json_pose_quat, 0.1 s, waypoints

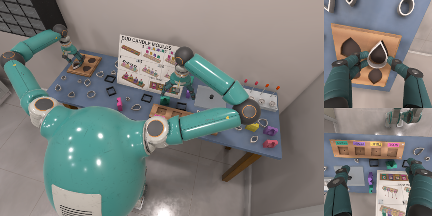R 332 -280 211, 0 0 -100, 0 100 0, 126, tips 0 -75 146, 12 74 147, -12 74 147. L 585 411 46, 2 0 -100, -5 100 0, 40, tips 0 29 146, 12 -28 146, -12 -29 147. Base. Camera -233 -288 929, 55 8 -83, 18 -98 3
{"right": {"position": [0.332, -0.280, 0.211], "rotation": [0.001, 0.000, 1.000, 0.000], "gripper": 0.126, "thumb": [0.000, -0.075, 0.146], "index": [0.012, 0.074, 0.147], "middle": [-0.012, 0.074, 0.147]}, "left": {"position": [0.585, 0.411, 0.046], "rotation": [0.008, -0.025, 1.000, -0.002], "gripper": 0.040, "thumb": [0.000, 0.029, 0.146], "index": [0.012, -0.028, 0.146], "middle": [-0.012, -0.029, 0.147]}, "base": [0.000, 0.000, 0.000]}

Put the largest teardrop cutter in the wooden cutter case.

{"right": {"position": [0.333, -0.279, 0.210]}, "left": {"position": [0.585, 0.413, 0.044], "rotation": [0.008, -0.029, 1.000, 0.000], "gripper": 0.025, "thumb": [0.000, 0.020, 0.144], "index": [0.012, -0.022, 0.145], "middle": [-0.012, -0.021, 0.145]}}
